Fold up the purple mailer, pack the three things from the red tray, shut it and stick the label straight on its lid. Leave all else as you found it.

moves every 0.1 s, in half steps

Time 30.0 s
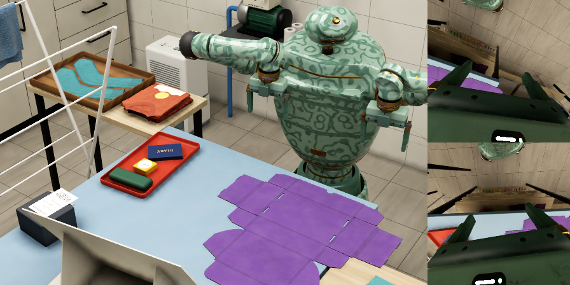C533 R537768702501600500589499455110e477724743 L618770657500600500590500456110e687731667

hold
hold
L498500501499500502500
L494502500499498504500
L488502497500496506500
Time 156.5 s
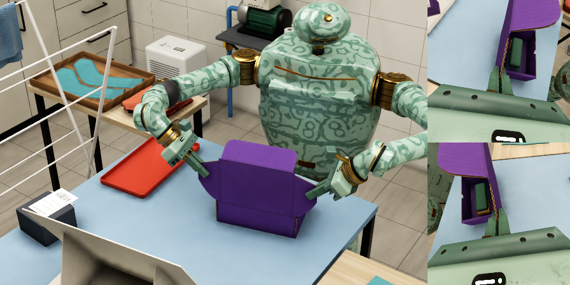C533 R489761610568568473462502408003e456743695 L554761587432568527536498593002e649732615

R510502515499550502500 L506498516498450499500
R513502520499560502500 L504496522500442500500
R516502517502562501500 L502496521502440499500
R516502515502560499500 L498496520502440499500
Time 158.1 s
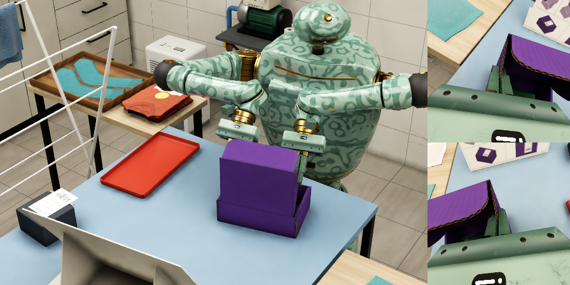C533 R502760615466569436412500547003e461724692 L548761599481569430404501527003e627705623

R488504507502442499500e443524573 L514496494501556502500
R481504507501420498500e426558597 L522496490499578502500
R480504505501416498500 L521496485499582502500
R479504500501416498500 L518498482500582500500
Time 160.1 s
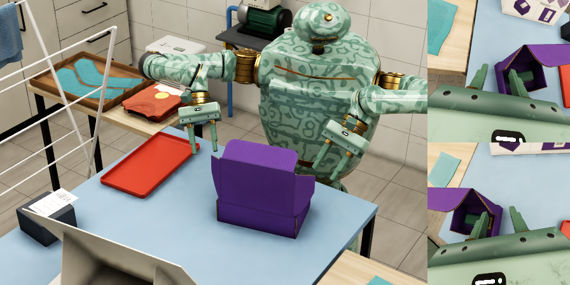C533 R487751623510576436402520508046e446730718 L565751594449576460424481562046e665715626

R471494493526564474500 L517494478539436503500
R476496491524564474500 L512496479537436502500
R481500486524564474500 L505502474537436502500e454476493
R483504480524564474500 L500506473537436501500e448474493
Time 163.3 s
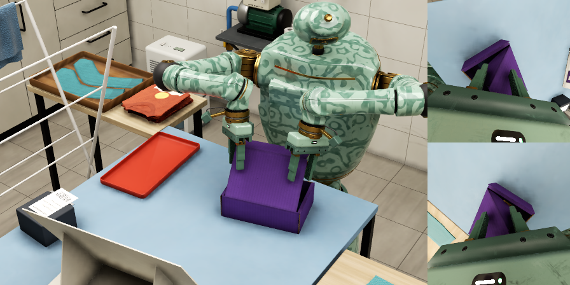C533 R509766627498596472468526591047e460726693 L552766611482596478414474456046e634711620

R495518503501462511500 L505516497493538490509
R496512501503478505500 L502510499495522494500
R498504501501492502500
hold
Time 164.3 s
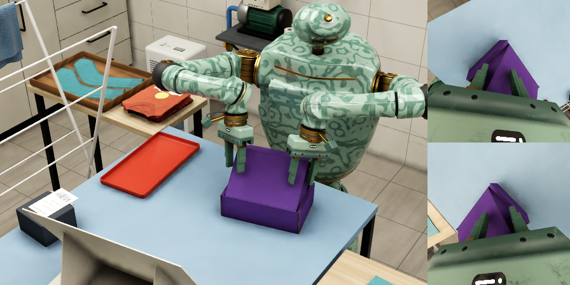C533 R508766627498596473447522582046e459725694 L553769611482596479405477477045e635712619

R518412501504512495500
R543440496509524490500
R552470494513540485500
R548488499516550482500
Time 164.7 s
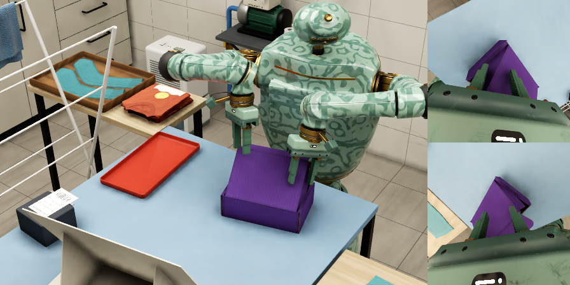C533 R514752627501598478463521591046e466717690 L553769611482596479405477477046e635712619

R545498503516554480500
R544498505517554478500
R544500505517554478500
R544500505519554478500
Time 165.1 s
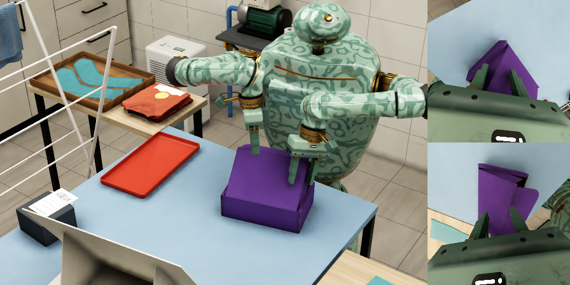C533 R524752627509599489503511599046e471719684 L553769611482596479405477477045e635712619

R545498503517554478500
R543500504516550480500
R532512511510534486500
R519524520
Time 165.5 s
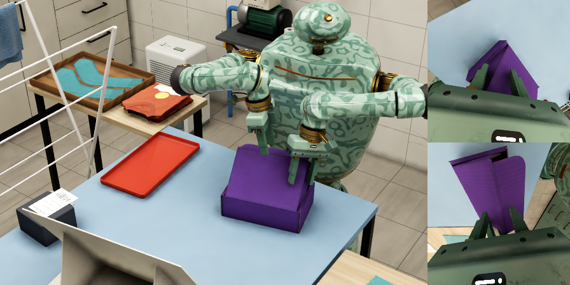C533 R532753628520598495537497593046e473724680 L553769611482596479405477477046e635712619

R510530524
R507530525 L499498496
R506518516 L493496469500506500500
L481496442501516502500
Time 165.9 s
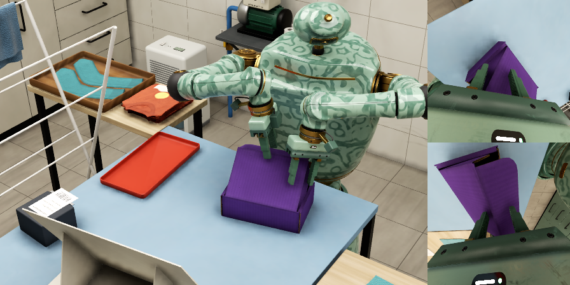C533 R534759633520598495538497593046e471729680 L552769610482596479405477477045e634712619

L469504443503530505500
L459516457505542506500
R501500502 L455522470505548506500
L453522474504550507500
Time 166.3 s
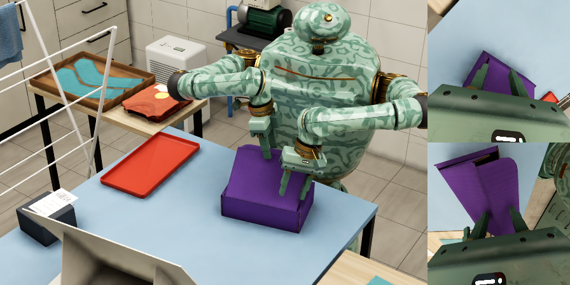C533 R534759633520598495538497593046e471729680 L544772598474596489403475504045e630718617

L453524476504550507500
L449528481502546507500
L443536496503534505500
L438544513501522504500
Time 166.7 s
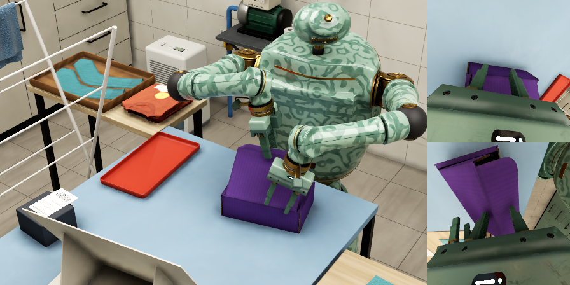C533 R534759633520598495537497593046e471729680 L533778595469595502410470533045e620725616

L445544532499510502500
R500502500 L457540541
R498508493 L476524531
R495518488498500501500
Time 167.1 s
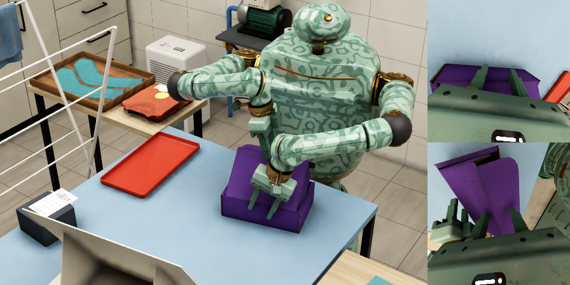C533 R534759632520598495537497593046e471729680 L524786601468595503412469537045e612730616

R495534488488502505500 L501500502
R496544491479506508500
R498540493479506508500
R496528491484504506500
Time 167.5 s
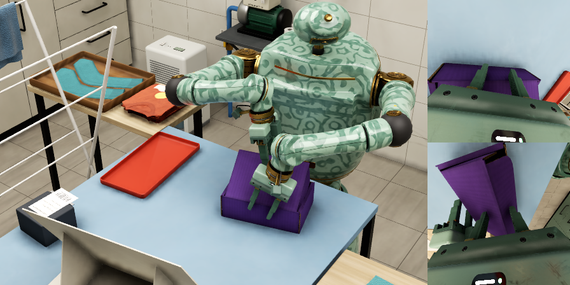C533 R533766630516597484540509591046e469734681 L524786601468595503412469537046e612730616

R499524496486502506500
R501524502481504509500
R504526507476504510500
R506526508474506509500
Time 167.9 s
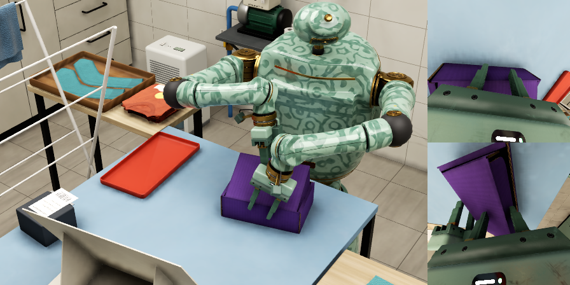C533 R533770630511596473541520589047e467736682 L524786601468595503412469537046e612730616

R506526508476506510500
R505522510478504510500
R507508512490502505500
R508490517501500498500
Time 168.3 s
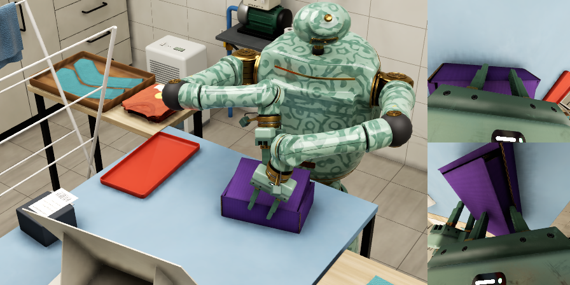C533 R534775632503590457542538583047e466738683 L524786601468595503412469537045e612730616

R511482526505500497500
R513486533
R512508529498500501500
R510528517493500502500
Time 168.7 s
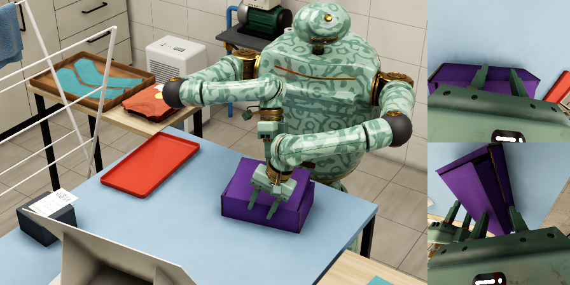C533 R537773638504591458542537583046e467736683 L524786601468595503412469537045e612730616

R505540510493502504500
R504538507493502502500
R503524505
hold
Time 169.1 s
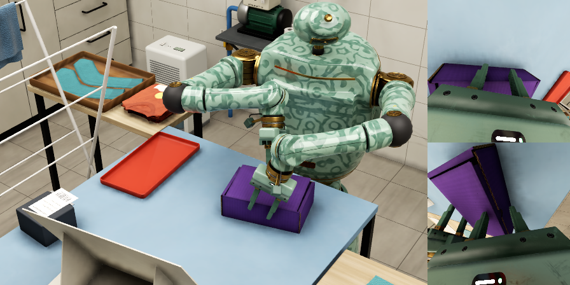C533 R537780639502589454543541580046e467740682 L524786601468595503412469537045e612730616

hold
R499500502
R499502502499500502500
R499510502498502501500
R501518502496502501500
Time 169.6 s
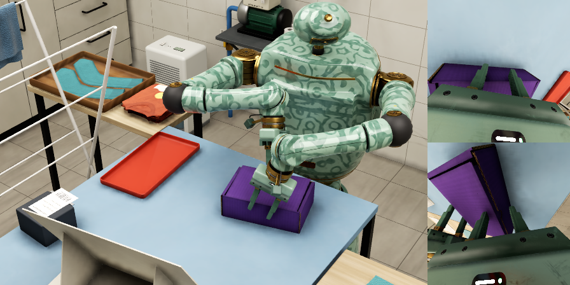C533 R537781639501588453542542580046e467740682 L524786601468595503412469537045e612730616

R499520502
R499518502499500502500
hold
R502506501
